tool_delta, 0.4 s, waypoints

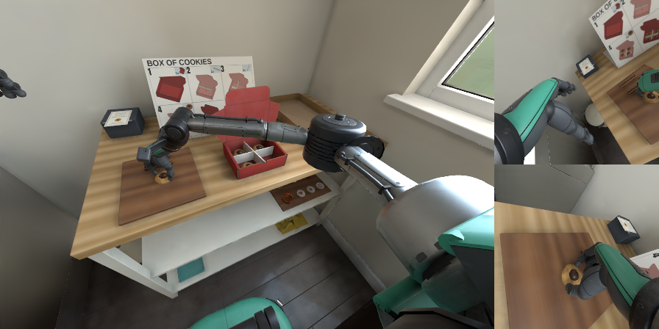R -250 403 348, -2 100 -6, -94 0 34, 26, tips 15 17 124, 15 73 126, 6 43 70, -10 41 62, -22 40 56. L -425 147 272, 0 100 1, 34 1 -94, 96, tips 15 12 123, 21 -106 124, 4 -106 125, -13 -107 122, -28 -104 102. Base. Camera 431, 3 71 71, 100 -5 0

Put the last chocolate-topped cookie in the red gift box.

R560501504500500500485t500505499i500496499m500500500r500500500l501501499 L500500500 B500500500
